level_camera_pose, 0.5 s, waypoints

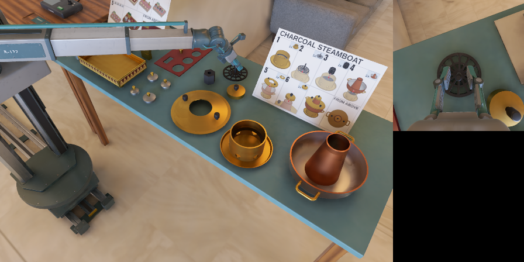R 163 888 1116, 45 84 29, 54 0 -84, 36. Base. Camera 936, -2 78 63, 100 3 0
R541722529545584529554500416036 B500500500

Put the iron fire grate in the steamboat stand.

R541722529545584529554500416000
